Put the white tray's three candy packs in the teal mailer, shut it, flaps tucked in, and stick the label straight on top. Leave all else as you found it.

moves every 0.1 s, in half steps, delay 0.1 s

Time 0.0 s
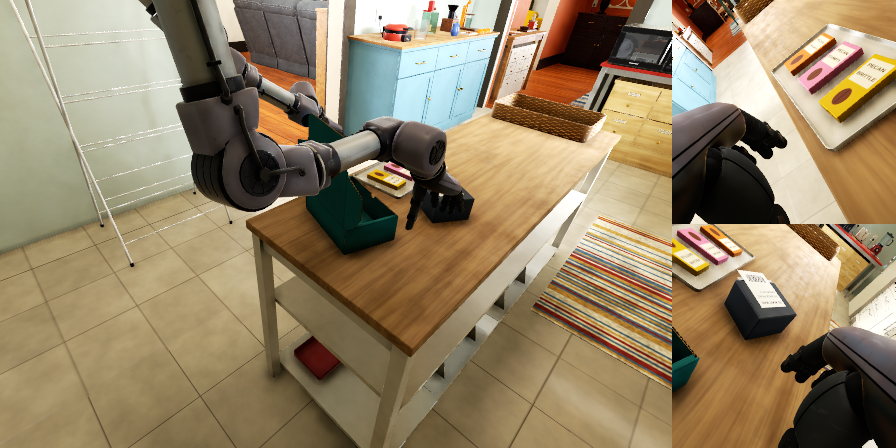C536 R553607410500600500571500571096t515488623i526605624m505606625r484606622l460602603e471550346 L499622518500600500429500429096t515512623i526395624m505394625r484394622l460398603e427533460

hold
L488500502500508500500t500497501i500503501m500504500r500504500l501503501
L470498504500520500500t500493501i499507501m500507500r501507500l501505503
L456498503500530500500t500490501i499510501m500510500r501510500l502507503
L449496502500534500500t500489500i499510500m500511500r501510500l501506503
L449496502500536500500t500490500i499510500m500511500r501511500l501505502
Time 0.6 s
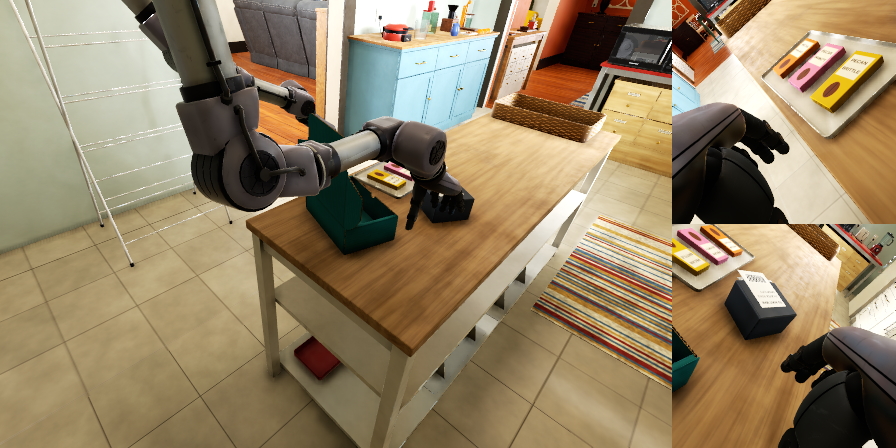C536 R553607410500600500571500571096t515488623i526605624m505606625r484606622l460602603e471550346 L492622518500600500419500442086t515503624i525404626m505402625r485402622l462404606e421538456

L447496502500538500500t500489500i499510500m500511500r501511500l501505502
L445496503498540500500t500489500i499511500m500511500r501511500l502507502
L448496504498538502500t500488500i499510500m500511500r501511500l502509502
L446494505500538500500t500489500i499510500m500511500r501511500l502510501
L448496504500538500500t500490500i499511500m500511500r501511500l502511500
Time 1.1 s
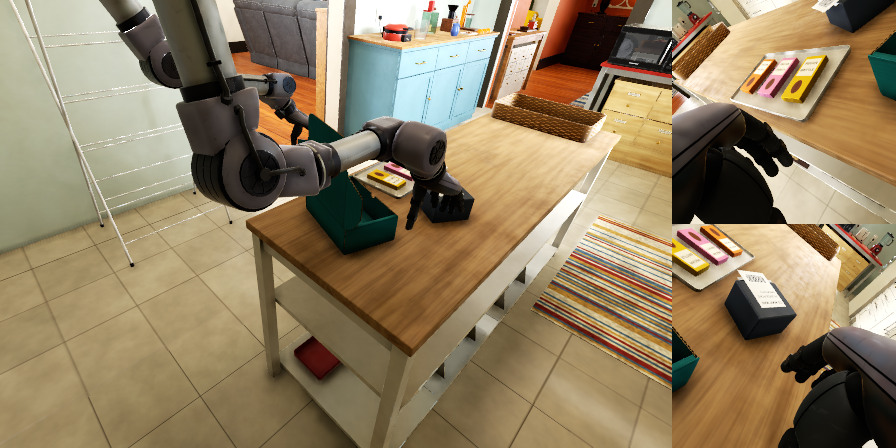C536 R553607410500600500571500571096t515488623i526605624m505606625r484606622l460602603e471550346 L477620519500600501403501477049t515485624i523421626m505421625r486421622l464417610e405546457

L446498505498538500500t500492500i500505500m500505500r500505500l502510500
L446496507498536500500t500498500i500505500m500505500r500504500l501504500
L446496505498536502500t500498500m500502500r500502500l501504500
L445498503498538502500i500504500l501503500
L446498505498538500500t500492498i500505498m500503499
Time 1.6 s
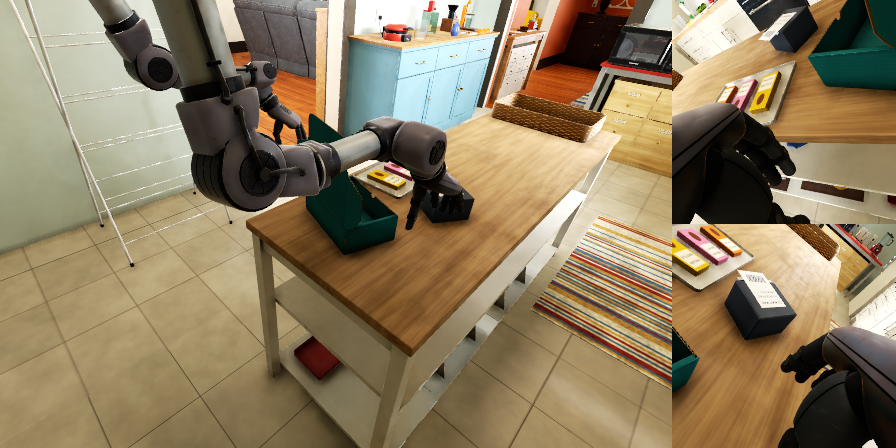C536 R553607410500600500571500571096t515488623i526605624m505606625r484606622l460602603e471550346 L464619520500600501400500510035t515479624i523429626m505429625r487429622l466426609e396548462

L446496507498536500500t499500500i500500499m500501500
L446496507500536500500t499500500i500498500
L446498505500538502500t500503501m500499501
L446498505498538502500m500499500
L448496504498536500500
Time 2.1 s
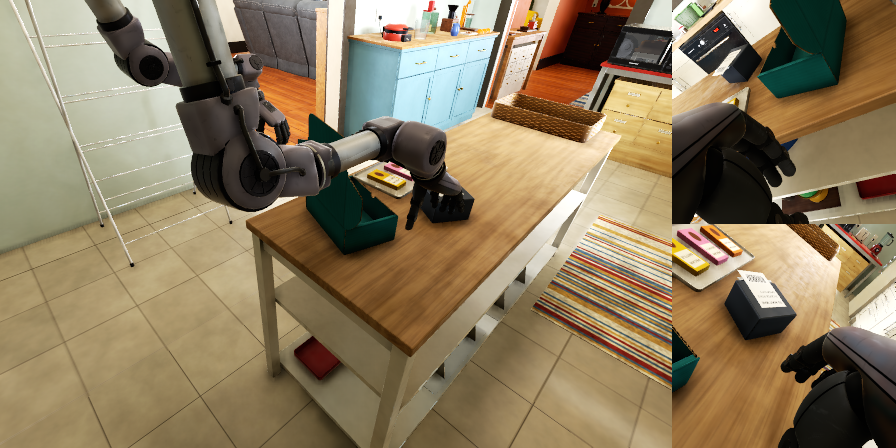C536 R553607410500600500571500571096t515488623i526605624m505606625r484606622l460602603e471550346 L448618521500600501412500548033t515477624i523429625m505430626r487429622l467428610e386547471

L448496504498536500500
L444496503498538502500
L446496505500538502500
L446496505500536500500
L448496504498536500500
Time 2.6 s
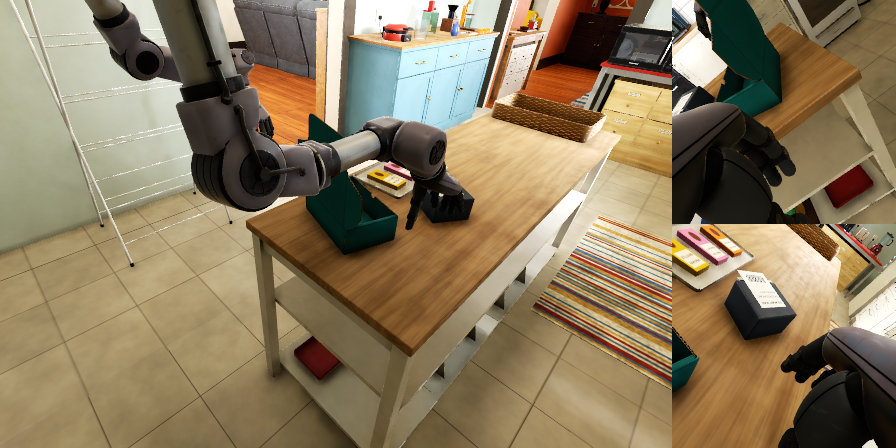C536 R553607410500600500571500571096t515488623i526605624m505606625r484606622l460602603e471550346 L433617522501600501434500575034t515478624i523429625m505429625r487429622l467428610e381545476

L446496505498538502500
L448496504500538502500
L449496502500536500500
L451496501498534500500
L454496503498532502500
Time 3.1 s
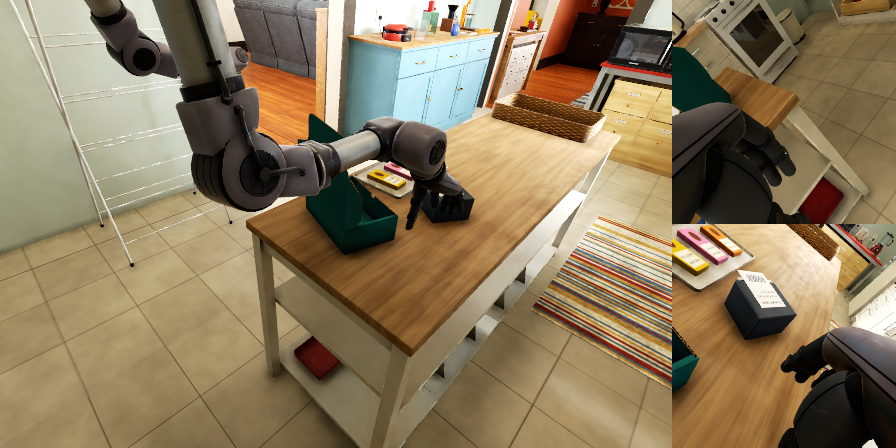C536 R553607410500600500571500571096t515488623i526605624m505606625r484606622l460602603e471550346 L420616522501600500461500592034t515478624i523429625m505429625r487429622l467428610e379544479

L470498504500522502500
L488500500
hold
L500500500
hold
B500501498
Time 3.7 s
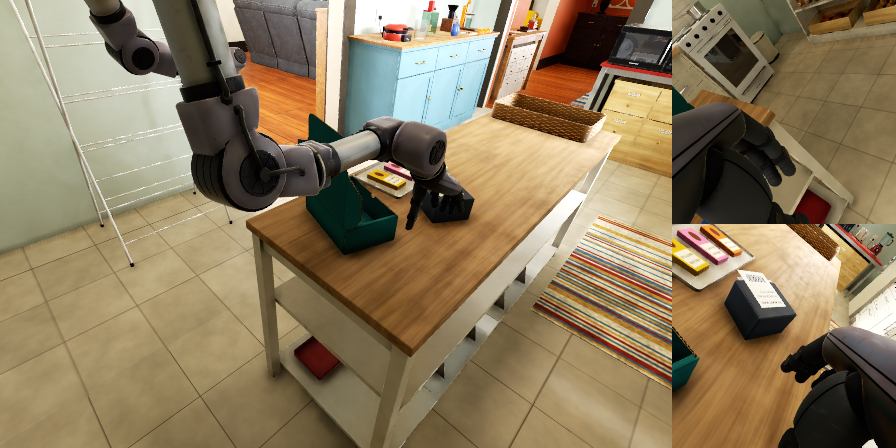C536 R553607410500600500571500571096t515488623i526605624m505606625r484606622l460602603e471550346 L415615523500600500473500596034t515478624i523429625m505429625r487429622l467428610e378543480

B500502492
B500504484
B500507477
B500509469
B500511461
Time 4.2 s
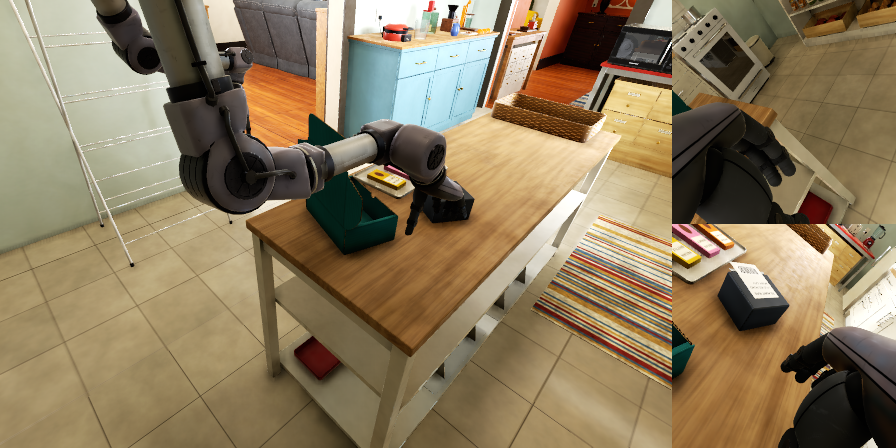C536 R552607402500600500575500566096t515488623i526605624m505606625r484606622l460602603e466550343 L421615524500600500480500598034t515478624i523429625m505429625r487429622l467428610e382543484

B500513454
B500515449
B501517444
B501518439
B501520432
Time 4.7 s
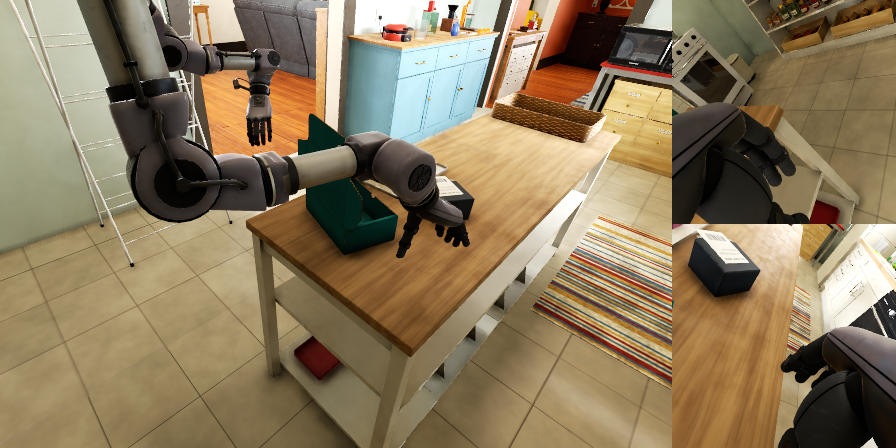C536 R546607382500600500586500551096t515488623i526605624m505606625r484606622l460602603e453550340 L440616525500600500497500600034t515478624i523429625m505429625r487429622l467428610e392543491

B501521427
B501521425
B501523421
B501524419
B501524419
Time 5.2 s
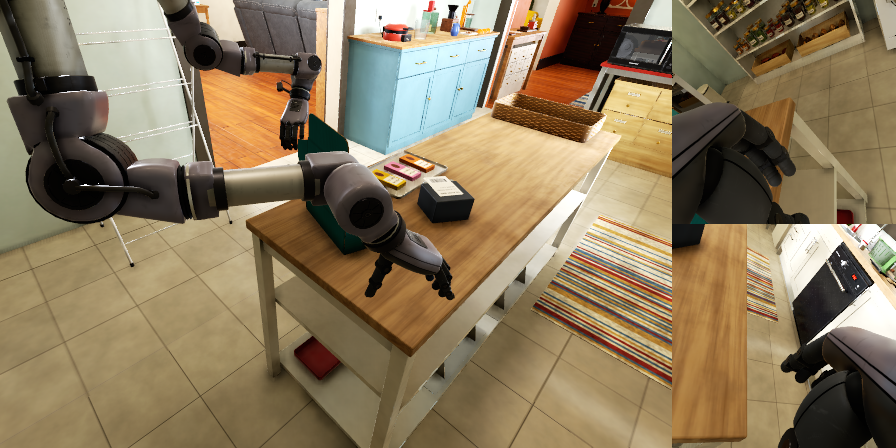C536 R530607352500600500597500525096t515488623i526605624m505606625r484606622l460602603e429550338 L469615519500600500526500597034t515478624i523429625m505429625r487429622l467428610e413543500

B501524417
B501523418
B501523418
B501523421
B501523423
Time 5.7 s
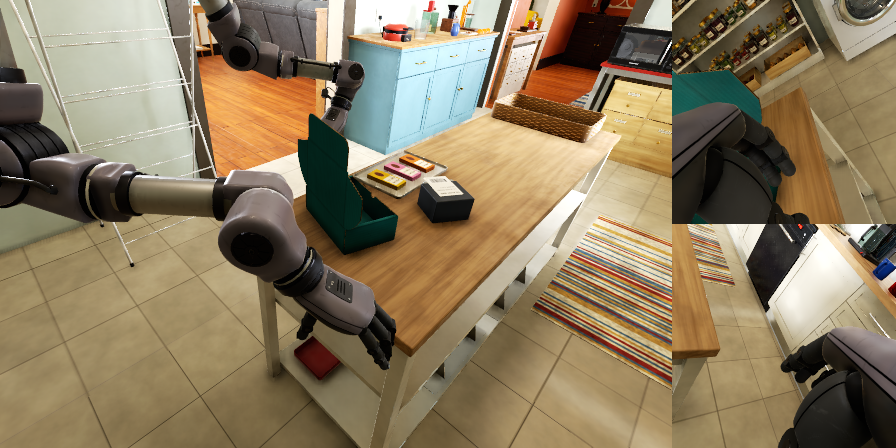C536 R503607326500600500600500494096t515488623i526605624m505606625r484606622l460602603e403550344 L497616504500600500555500584034t515478624i523429625m505429625r487429622l467428610e438543503

B501522425
B501520428
B501519434
B501518439
B501517443
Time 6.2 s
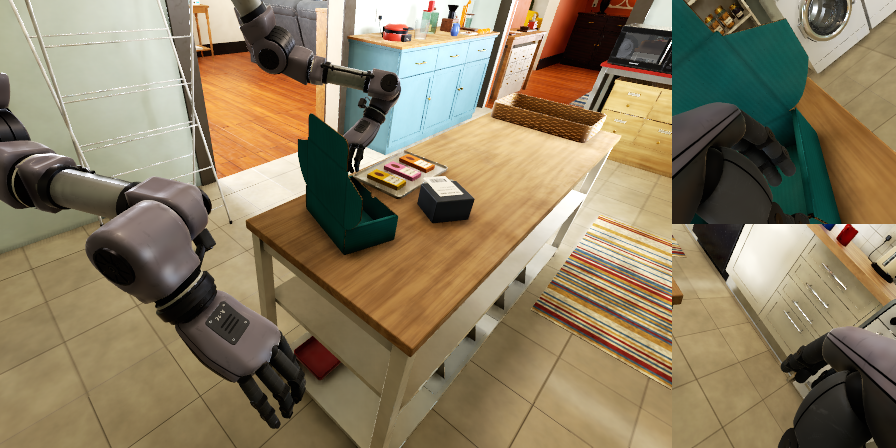C536 R472607310500600500594500465096t515488623i526605624m505606625r484606622l460602603e380550358 L518616483500600500577500564034t515478624i523429625m505429625r487429622l467428610e464543498

B500515449
B500512457
B500510464
B500508472
B500506479
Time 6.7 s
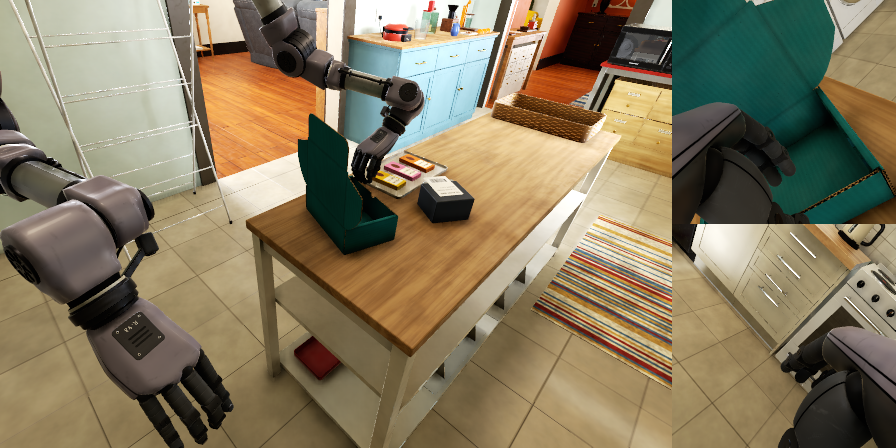C536 R454607306500600500587500451096t515488623i526605624m505606625r484606622l460602603e370550368 L526615469500600500586500551034t515478624i523429625m505429625r487429622l467428610e475543493

B500504486
B500502493
hold
hold
L496512509500502500500
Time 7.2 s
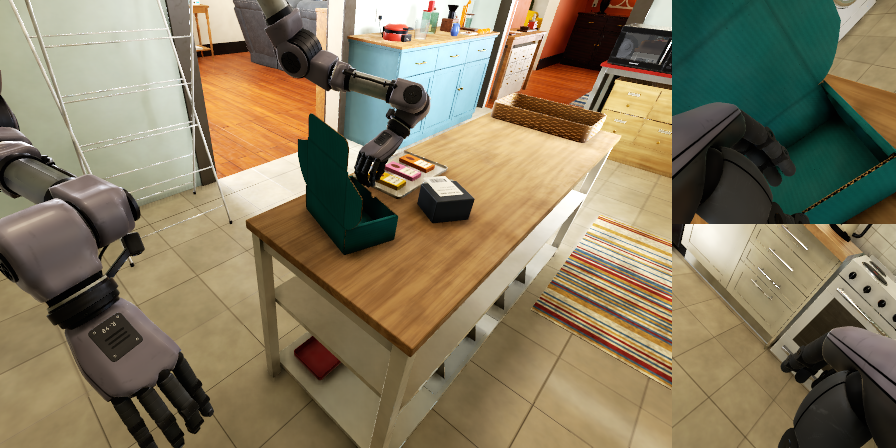C536 R451607305500600500586500448096t515488623i526605624m505606625r484606622l460602603e369550370 L528615467500600500587500549034t515478624i523429625m505429625r487429622l467428610e477543492

L490528520t500498500i500502500m500502500r500502500l500501500
L488542523500502500500t500495500i500505500m500505500r500505500l501505500
L491552516500504500500t500495500
L497548507t500495499i500502500m500501500
L500538502t500499500i500501500m500501500
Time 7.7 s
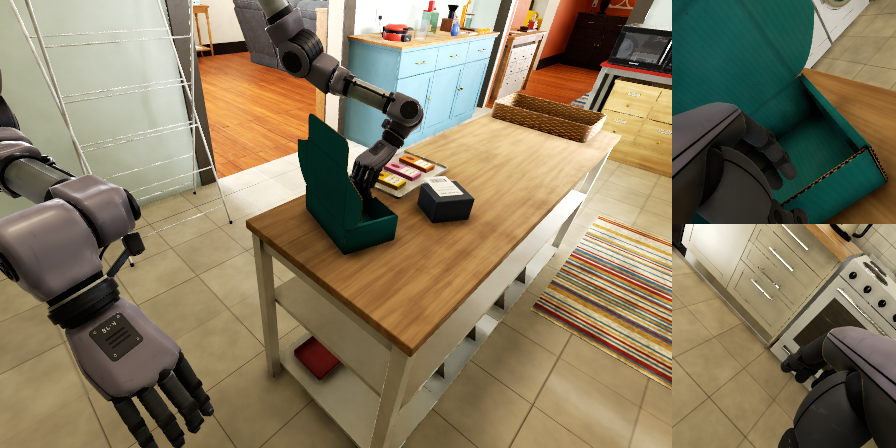C536 R451607305500600500586500448096t515488623i526605624m505606625r484606622l460602603e369550370 L525627471499600500588500547024t515473624i522434625m505434625r488434622l468433610e479542489

L500522500t500498500i500502500
Lt500493498i500505499m500503499
Lt500499500i500501500m500501500
Li500501500m500501500r500502500l500502500
Lt500500501i500503500m500504500r500505500l501505500
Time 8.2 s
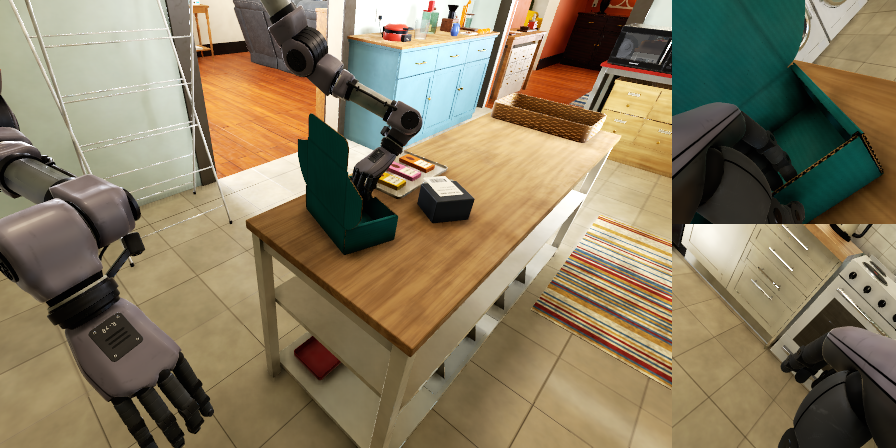C536 R451607305500600500586500448096t515488623i526605624m505606625r484606622l460602603e369550370 L525629471500600500588500547019t515469624i522436625m505435625r488434622l468433610e481541487

Lt500498500m500504500l501505500
Lt500496500i500504500m500504500r500505500l501506500
Lt500496500i500504500m500504500r500505500l501506500
Li500504500m500504500r500505500l501506500
Lt500497500i500504500m500504500r500505500l501506500
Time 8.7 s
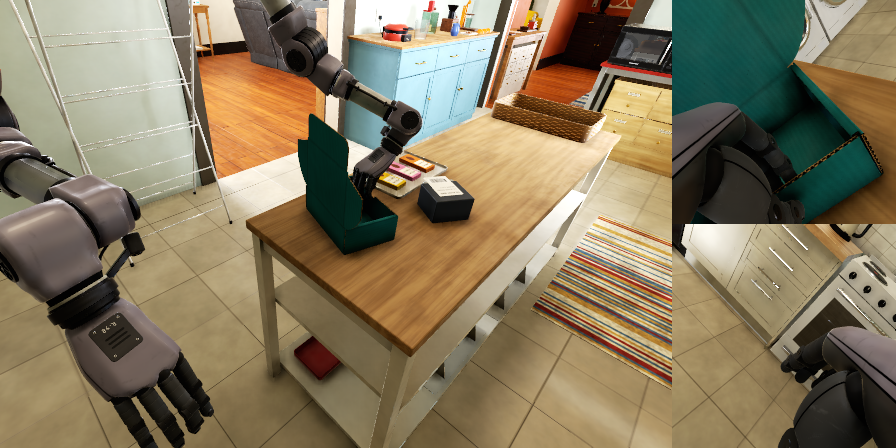C536 R451607305500600500586500448096t515488623i526605624m505606625r484606622l460602603e369550370 L525629471500600500588500547009t515465624i521442625m505441625r488442622l470442610e481541487

Lt500496500i500504500m500504500r500505500l501506500
Li500504500m500505500r500505500
Lt500496500i500504500m500505500r500504500
Lt500501500m500502500r500503500
Lt500494498i500502499m500500499r500502499l500501500
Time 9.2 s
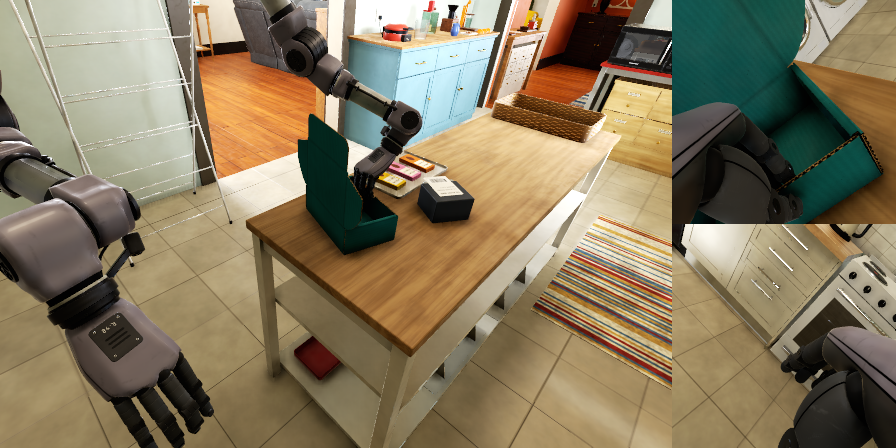C536 R451607305500600500586500448096t515488623i526605624m505606625r484606622l460602603e369550370 L525629471500600500588500547002t515463625i521447625m505447625r489448622l471448610e481541487

Lt501487495i500505497m500501498r500503499
Lt502482493i500506497m500503498r500503499
Lt502484494
Li499507498r500504498l500501500
Li499508497r500504498
hold
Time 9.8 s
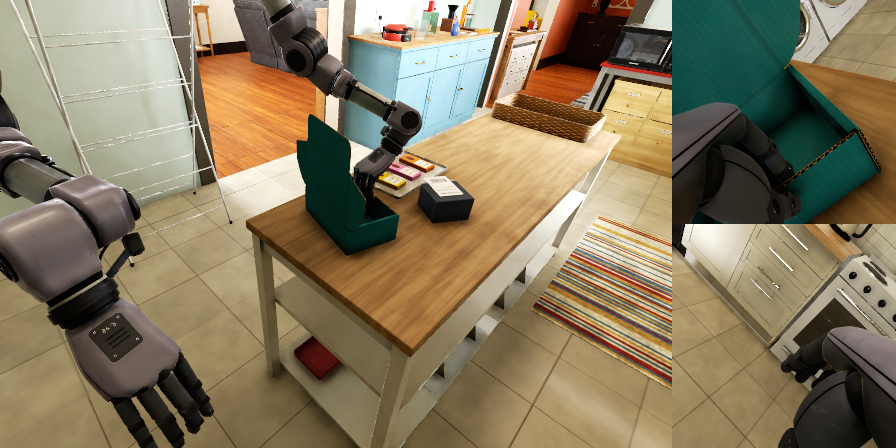C536 R451607305500600500586500448096t515488623i526605624m505606625r484606622l460602603e369550370 L525629471500600500588500547000t515460623i521447625m505447624r489448622l471449610e481541487

hold
L495500503500486500500
L487500507500474500500
L482502512500468500500
L484500509500468500500
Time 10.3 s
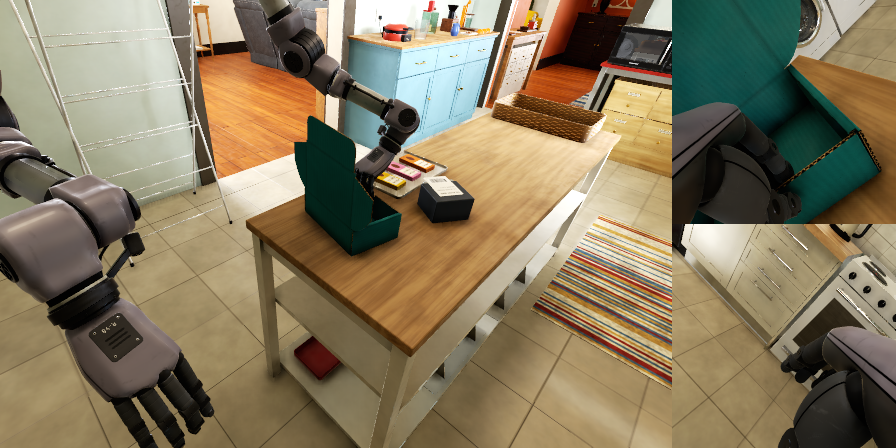C536 R451607305500600500586500448096t515488623i526605624m505606625r484606622l460602603e369550370 L524629472500600500583500555000t515461624i521447625m505447624r489448622l471450610e478543491

L485500505498468500500
L483500505498468500500
L480500504500468500500
L482500502500468500500
L482500502498468500500
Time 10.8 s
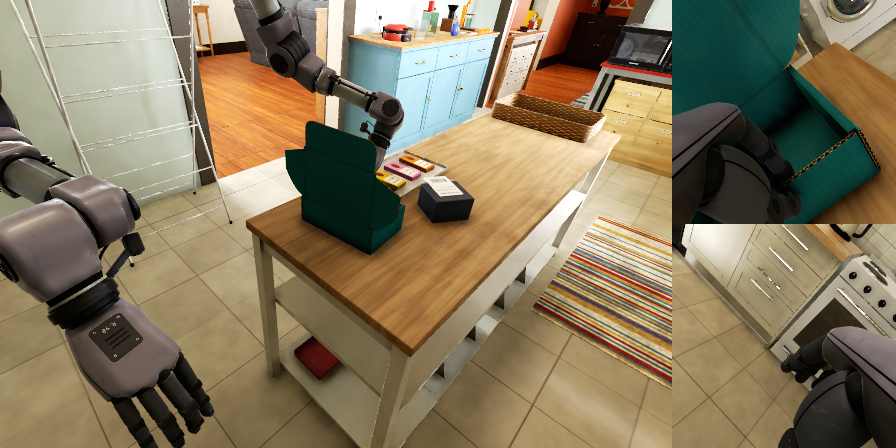C536 R451607305500600500586500448096t515488623i526605624m505606625r484606622l460602603e369550370 L519629473500600501561500579000t515461623i521447625m505447624r489448622l471450610e466546506

L482500500498466498500
L481500498500468498500
L481500496500468500500
L482500493500468500500
L482500493500468500500
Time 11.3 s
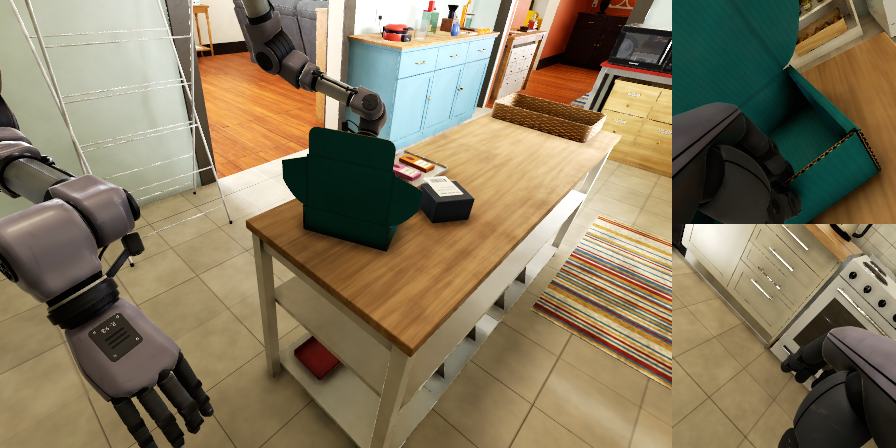C536 R451607305500600500586500448096t515488623i526605624m505606625r484606622l460602603e369550370 L514629473500600500533500594000t515461623i521447625m505447624r489448622l471450610e455547515

L482500493498468500500
L482500491498468500500
L482500489500468500500
L483502487500468498500
L485500487500468498500
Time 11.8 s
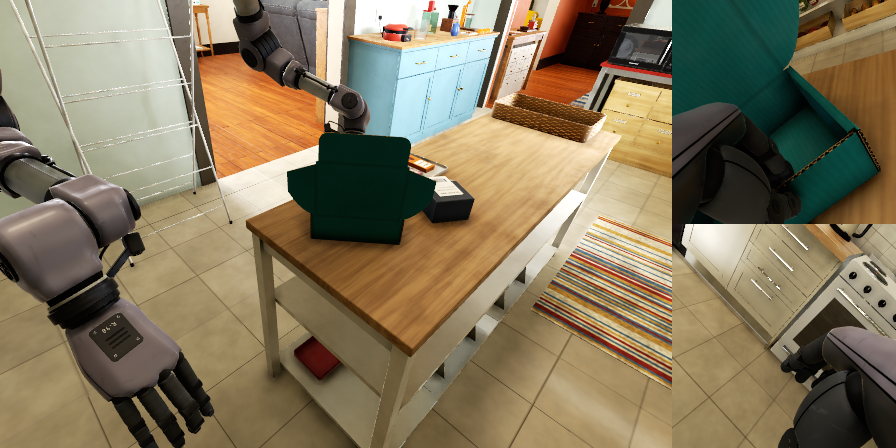C536 R451607305500600500586500448096t515488623i526605624m505606625r484606622l460602603e369550370 L509629470499600500503500600000t515461624i521447625m505447624r489448622l471450610e443547519

L485500485500468500500
L484500483500468500500
L486500482500466500500
L486500482500468500500
L488500482500468498500
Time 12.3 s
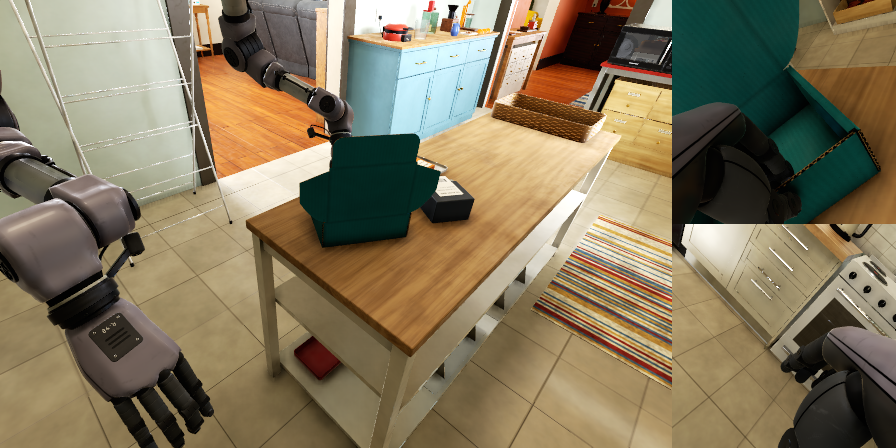C536 R451607305500600500586500448096t515488623i526605624m505606625r484606622l460602603e369550370 L505629466499600500473500596000t515461623i521447625m505447624r489448622l471450610e432548517

L490500480500468498500
L489500478502468500500
L493500477502468500500
L493500477500468500500
L493500477500466500500
